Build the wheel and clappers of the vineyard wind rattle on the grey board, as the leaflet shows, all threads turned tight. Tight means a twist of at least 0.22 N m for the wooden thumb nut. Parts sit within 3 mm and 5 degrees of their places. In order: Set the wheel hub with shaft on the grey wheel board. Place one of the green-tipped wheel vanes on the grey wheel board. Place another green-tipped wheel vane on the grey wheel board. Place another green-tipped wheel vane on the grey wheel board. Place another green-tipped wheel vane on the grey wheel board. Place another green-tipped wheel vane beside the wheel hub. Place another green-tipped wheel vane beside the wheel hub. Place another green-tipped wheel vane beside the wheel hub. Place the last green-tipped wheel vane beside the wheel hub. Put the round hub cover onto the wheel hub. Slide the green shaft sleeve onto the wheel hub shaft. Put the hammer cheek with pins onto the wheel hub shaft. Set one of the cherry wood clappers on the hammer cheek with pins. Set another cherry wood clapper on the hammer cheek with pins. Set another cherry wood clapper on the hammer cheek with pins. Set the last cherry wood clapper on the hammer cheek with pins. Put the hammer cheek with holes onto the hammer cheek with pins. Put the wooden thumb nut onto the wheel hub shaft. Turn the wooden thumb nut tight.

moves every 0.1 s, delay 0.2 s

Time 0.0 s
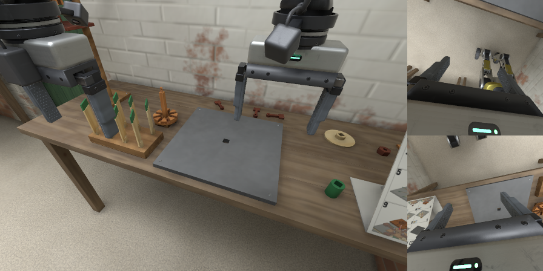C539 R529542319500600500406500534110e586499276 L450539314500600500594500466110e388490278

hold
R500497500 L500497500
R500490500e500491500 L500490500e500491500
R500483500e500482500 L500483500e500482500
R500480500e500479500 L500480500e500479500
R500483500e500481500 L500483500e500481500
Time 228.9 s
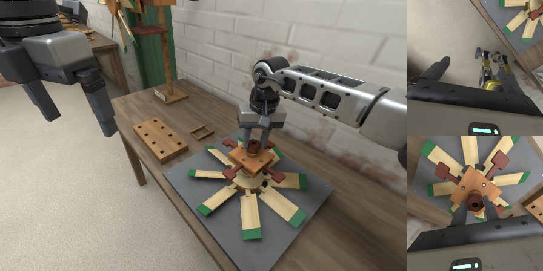C539 R536587353500600500400500500036e569529289 L450539314500600500594500466110e388490278

R500501500500517500490
R500501500500534500500
R500501500500545500500
R500501500500551500500
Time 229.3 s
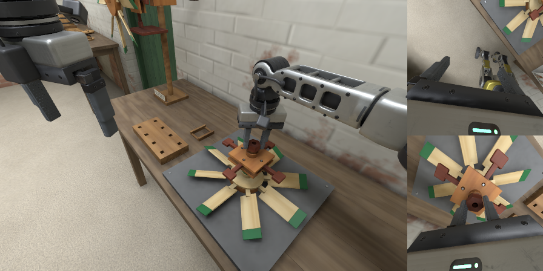C539 R536587353500600500401500510036e569529289 L450539314500600500594500466110e388490278

R500501500500554500500
R500501500500554500500
R500501500500554500500
R499501500500554500500
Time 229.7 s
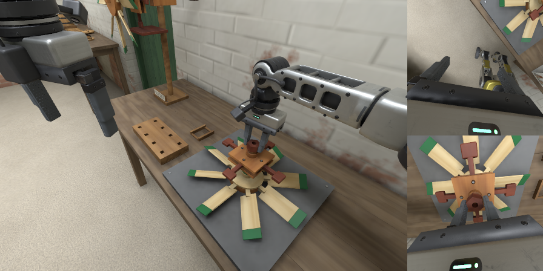C539 R536587353500600500434500576036e569529289 L450539314500600500594500466110e388490278

R499501500500554500500
R499501500500554500500
R500501500500554500500
R500501500500554500500
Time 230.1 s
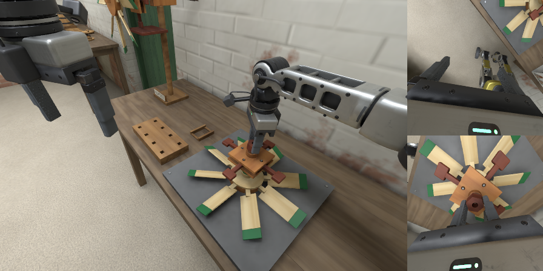C539 R536587353500600500511500599036e569529289 L450539314500600500594500466110e388490278

R500501501500555500500
R500501501500555500500
R500501501500554500500
R500501500500554500500
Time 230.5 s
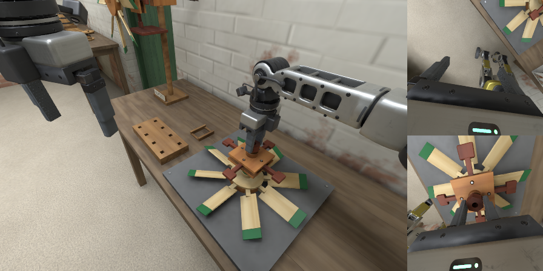C539 R536587353500600500581500559036e569529289 L450539314500600500594500466110e388490278

R500501500500554500500
R500501501500554500500
R500501501500554500500
R500501500500554500500
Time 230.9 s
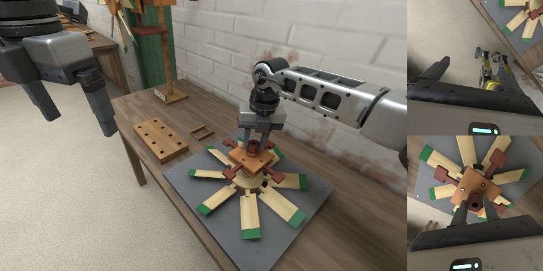C539 R535587353500600500598500481036e569529289 L450539314500600500594500466110e388490278

R500501500500554500500
R501501500500554500500
R501501500500555500500
R501501500500555500500
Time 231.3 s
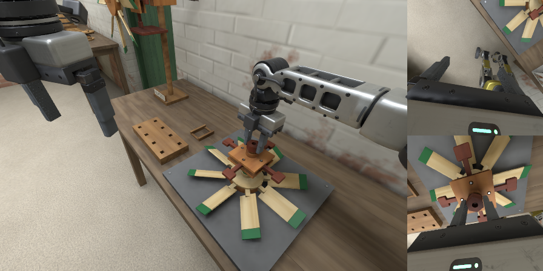C539 R535587353500600500552500415036e569529289 L450539314500600500594500466110e388490278

R500501500500554500500
R500501500500552500500
R500501500500541500500
R500501500500527500512
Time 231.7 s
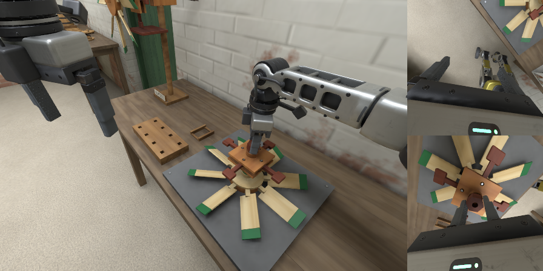C539 R535588353500600500472500404036e569529289 L450539314500600500594500466110e388490278

R500501500500514500500
hold
hold
R500499500500496500500
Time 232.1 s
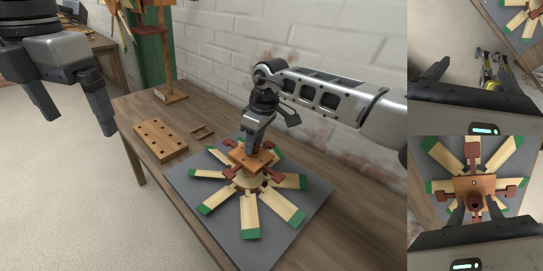C539 R535588353500600500434500425048e569529289 L450539314500600500594500466110e388490278

R500499500500475500500
R500499500500453500500
R500500500500445500500
R500500500500445500500
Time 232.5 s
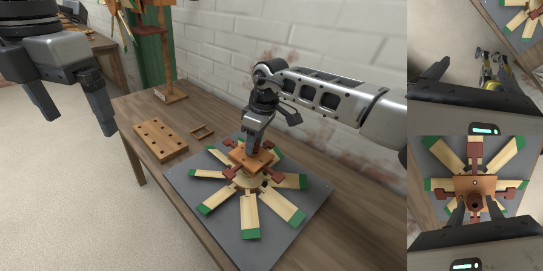C539 R535588353500600500446500416048e569529289 L450539314500600500594500466110e388490278

R500500500500445500500
R500500500500445500500
R500500500500445500500
R500500500500445500500
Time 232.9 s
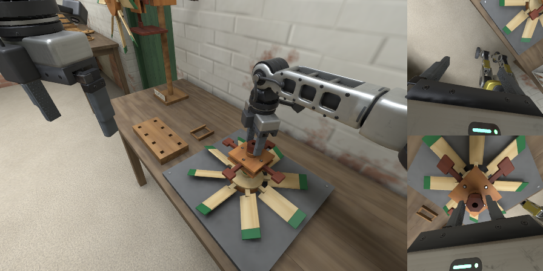C539 R535588353500600500526500404048e569529289 L450539314500600500594500466110e388490278

R500500500500445500500
R500500500500445500500
R500500500500445500500
R500500500500445500500
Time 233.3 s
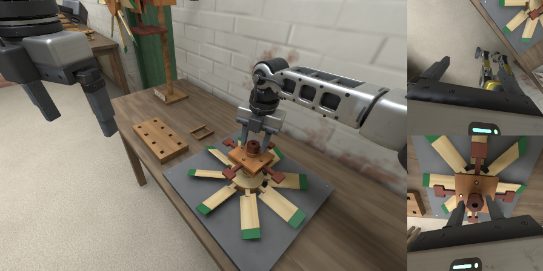C539 R535588353500600500590500456048e569529289 L450539314500600500594500466110e388490278

R500500500500445500500
R500500500500445500500
R500500500500445500500
R500500500500445500500
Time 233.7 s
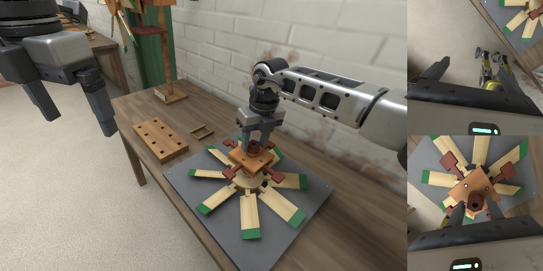C539 R535588353500600500593500537048e569530289 L450539314500600500594500466110e388490278

R500500500500445500500
R501500500500445500500
R501500500500445500500
R500500500500445500500
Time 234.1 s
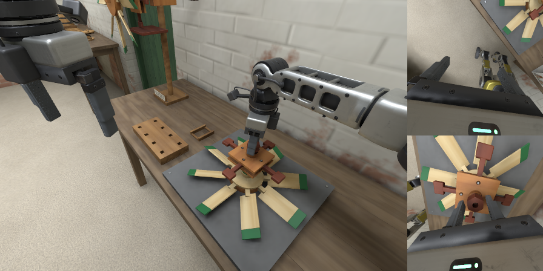C539 R535588353500600500534500594048e569530289 L450539314500600500594500466110e388490278

R499500500500445500500
R500500500500445500500
R500501500500445500500
R500501500500447500500
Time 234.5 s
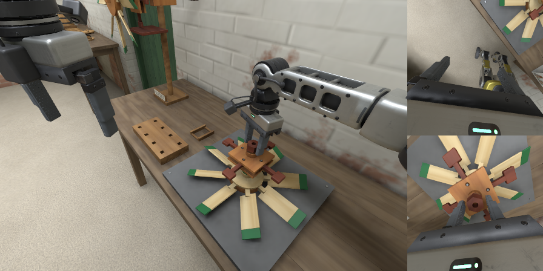C539 R535587353500600500452500588048e570530289 L450539314500600500594500466110e388490278

R500500500500457500500
R500500500500469500500
R500500500500483500500
hold
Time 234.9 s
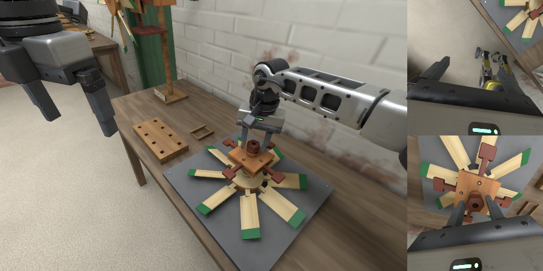C539 R536588353500600500405500530048e570530289 L450539314500600500594500466110e388490278

hold
hold
hold
R500500501500500500480
R499499501500503500500
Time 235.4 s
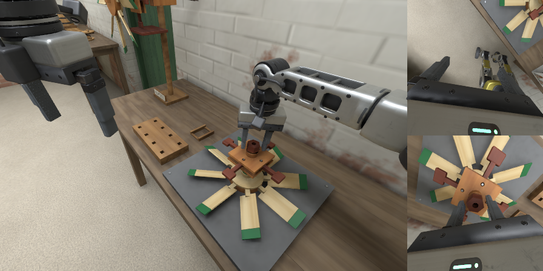C539 R536588353500600500401500516048e570530289 L450539314500600500594500466110e388490278

R499500500499518500500
R500500500500534500500
R500500500500546500500
R500500500500554500500
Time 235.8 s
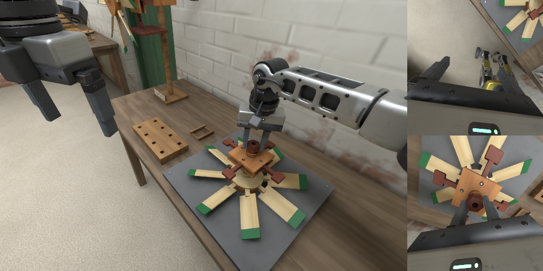C539 R535588353500600500402500521037e569530289 L450539314500600500594500466110e388490278

R500500500500557500500
R500500500500557500500
R500500500500557500500
R500500500500557500500
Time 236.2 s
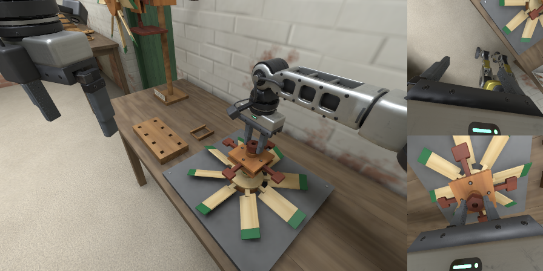C539 R535588353500600500442500581037e569530289 L450539314500600500594500466110e388490278

R500500500500557500500
R500500501500557500500
R500500501500557500500
R500500500500557500500
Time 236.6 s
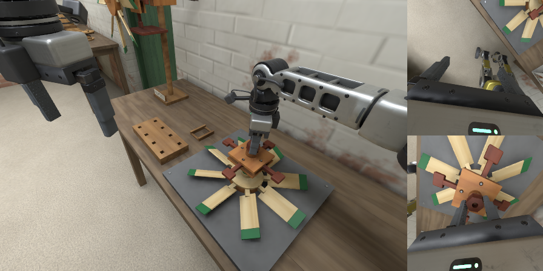C539 R535588353500600500535500594037e569530289 L450539314500600500594500466110e388490278

R500500500501557500500
R500500501501557500500
R500500501500557500500
R500500501500557500500
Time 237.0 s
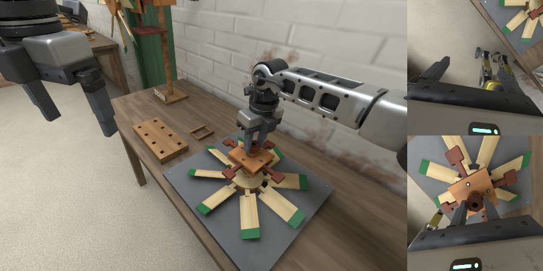C539 R535588353500600500594500534037e569530289 L450539314500600500594500466110e388490278

R500500501501557500500
R500500501501558500500
R500500501501558500500
R500500501500557500500
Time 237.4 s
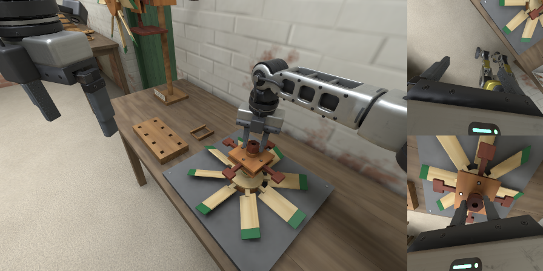C539 R535588353500600500587500450037e569530289 L450539314500600500594500466110e388490278

R500500501500557500500
R500500500501557500500
R500500500501557500500
R501500501500555500500
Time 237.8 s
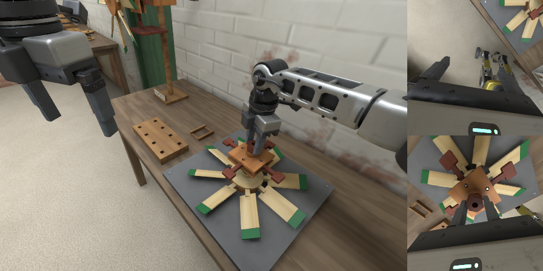C539 R535588353500600500517500401037e569530289 L450539314500600500594500466110e388490278

R500500501500543500500
R500500500500528500511
R500500500500514500500
hold
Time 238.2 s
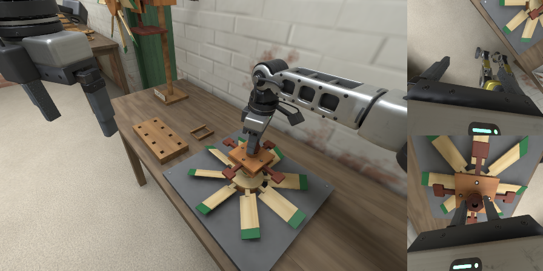C539 R535588353500600500443500418037e569530289 L450539314500600500594500466110e388490278

hold
R500500500500496500500
R500499500500475500500
R500499500500453500500
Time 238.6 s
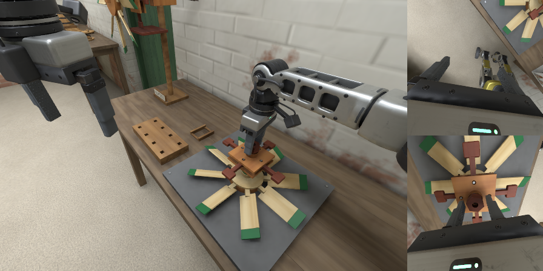C539 R535588353500600500433500426048e569530289 L450539314500600500594500466110e388490278

R500500500500445500500
R500500500500445500500
R500500500500445500500
R500500500500445500500
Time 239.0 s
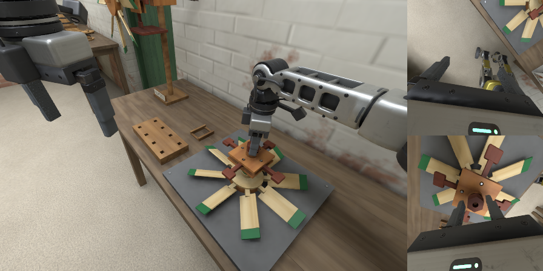C539 R536588353500600500485500401048e569530289 L450539314500600500594500466110e388490278

R500500500500445500500
R500500500501445500500
R500500500501445500500
R500500500500445500500
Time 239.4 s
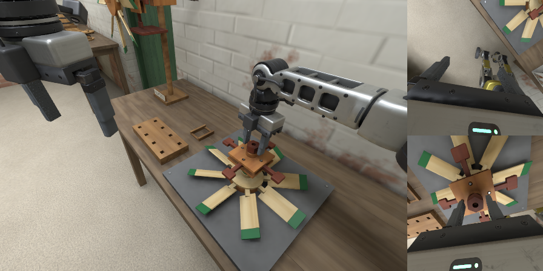C539 R535588353500600500555500416048e569530289 L450539314500600500594500466110e388490278

R500500500500445500500
R500500500500445500500
R500500500500445500500
R500500500500445500500
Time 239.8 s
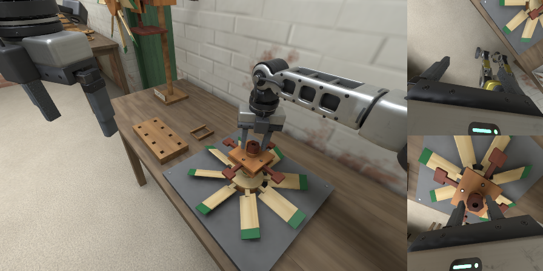C539 R535588353500600500600500496048e569530289 L450539314500600500594500466110e388490278

R500500500500445500500
R500500500500445500500
R500501500500445500500
R500501500500445500500
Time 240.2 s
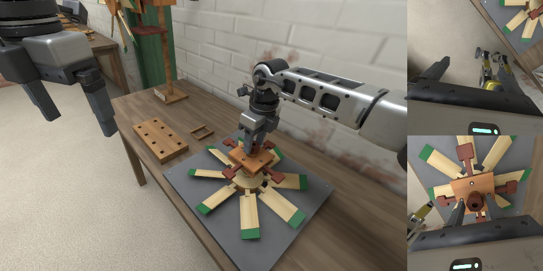C539 R535588353500600500569500572048e569530289 L450539314500600500594500466110e388490278

R500500500500445500500
R500500500500445500500
R500500500500445500500
R500500500500445500500
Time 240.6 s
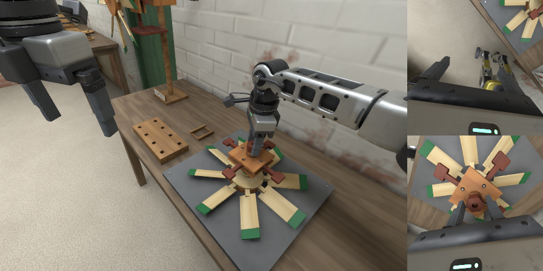C539 R535588353500600500493500600048e569530289 L450539314500600500594500466110e388490278

R500500500500445500500
R500500500500447500500
R500500500500457500500
R500500500500469500500
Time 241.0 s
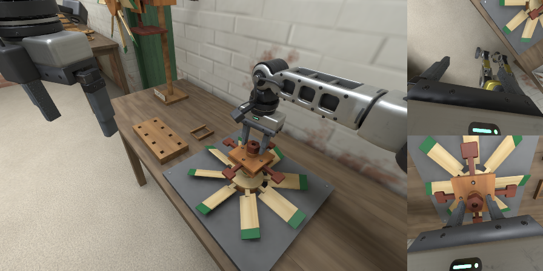C539 R535588353500600500421500561048e569530289 L450539314500600500594500466110e388490278

R500500500500483500500
hold
hold
hold
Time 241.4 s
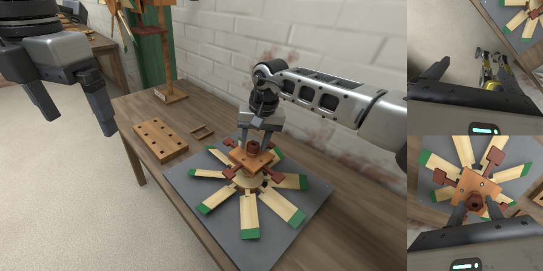C539 R535588353500600500401500516048e569530289 L450539314500600500594500466110e388490278

hold
R500500499500500500480
R500500499500503500500
R500500500500517500500
R500501500500534500500
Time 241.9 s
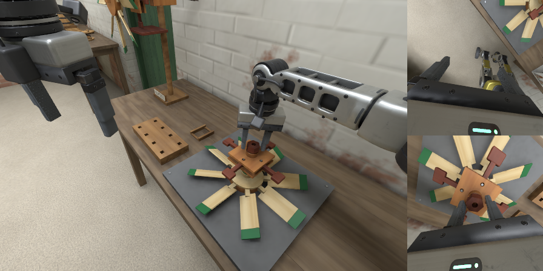C539 R535588353500600500401500516035e569530289 L450539314500600500594500466110e388490278

R500501500500547500500
R500501500500554500490
R500501500500556500500
R500501500500557500500
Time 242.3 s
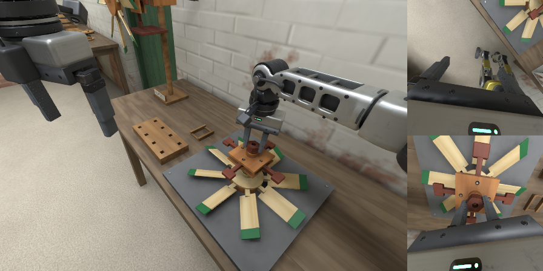C539 R535588353500600500413500550035e569530289 L450539314500600500594500466110e388490278

R500501500500557500500
R500501500500557500500
R500501500500557500500
R500501500500557500500
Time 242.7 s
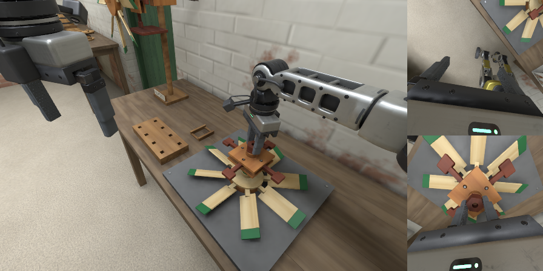C539 R535588353500600500492500600034e569530289 L450539314500600500594500466110e388490278

R500501500500557500500
R500501500500557500500
R500501500500557500500
R500501500500557500500
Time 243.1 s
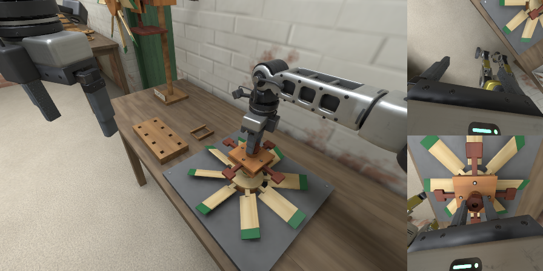C539 R535588353500600500563500578034e569530289 L450539314500600500594500466110e388490278

R500501500500557500500
R500501500500557500500
R500501500500557500500
R500501500500557500500
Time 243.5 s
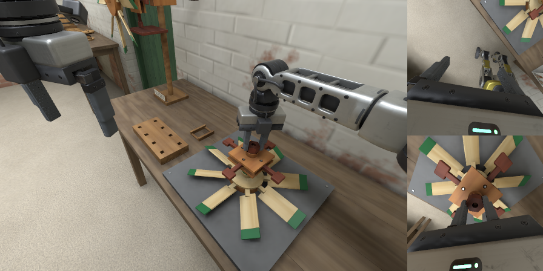C539 R535588353500600500600500502034e569530289 L450539314500600500594500466110e388490278

R500501500500558500500
R500501500500558501500
R500501500500557501500
R500501500500557500500
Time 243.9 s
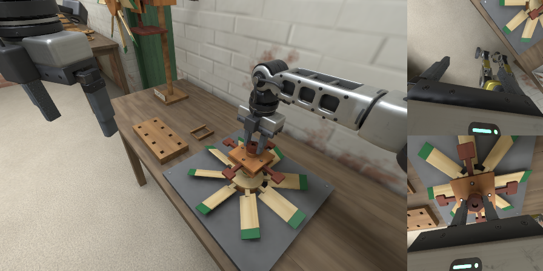C539 R536589353500600500557500418034e569530289 L450539314500600500594500466110e388490278

R500501500500557500500
R500501500500555500500
R500500500500543500500
R500500500500528500514
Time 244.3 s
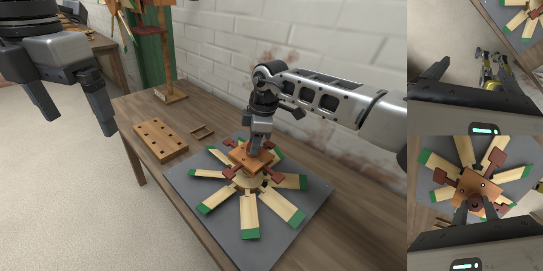C539 R536589353500600500474500404034e569530289 L450539314500600500594500466110e388490278

R500500500500514500500
hold
hold
R500500500500496500500
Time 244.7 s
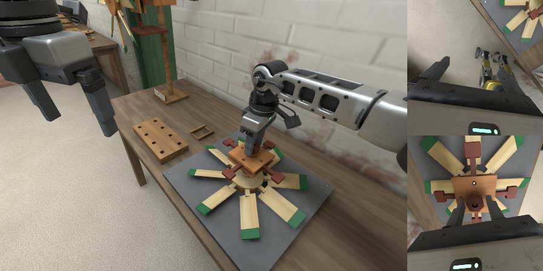C539 R536589353500600500433500426048e569530289 L450539314500600500594500466110e388490278

R500500500500475500500
R500500500500453500500
R500500500500445500500
R500500500500445500500
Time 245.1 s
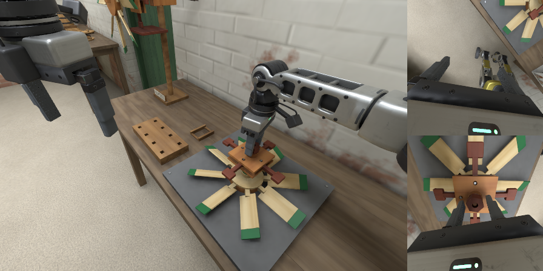C539 R536589353500600500446500416048e569530289 L450539314500600500594500466110e388490278

R500500500500445500500
R500500500500445500500
R500500500500445500500
R500500500500445500500
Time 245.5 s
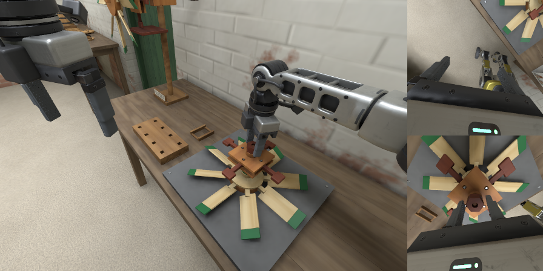C539 R535589353500600500516500401048e569530289 L450539314500600500594500466110e388490278

R500500500500445500500
R500500500500445500500
R500500500500445500500
R500500500500445500500
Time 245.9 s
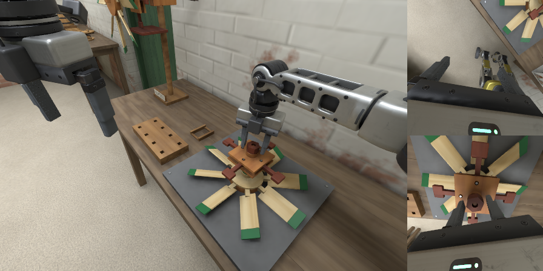C539 R535589353500600500590500456048e569530289 L450539314500600500594500466110e388490278

R500500500500445500500
R500500500500445500500
R500500500500445500500
R500500500500445500500
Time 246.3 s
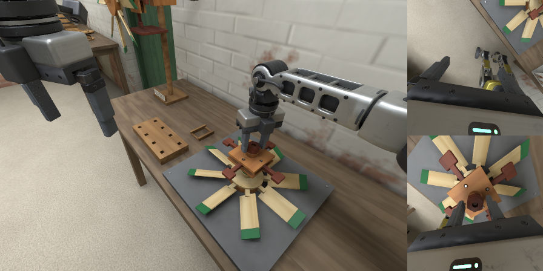C539 R535589353500600500593500537048e569530289 L450539314500600500594500466110e388490278

R500500500500445500500
R500500500500445500500
R500500500500445500500
R500500500500445500500
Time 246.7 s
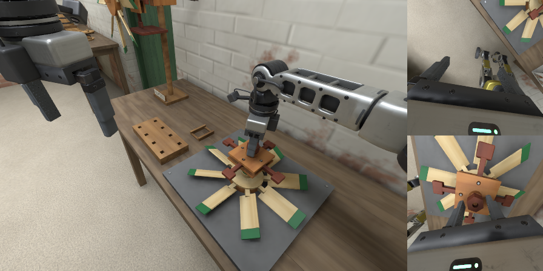C539 R536589353500600500534500594048e569530289 L450539314500600500594500466110e388490278

R500500500500445500500
R500500500500445500500
R500500500500445500500
R500500500500447500500
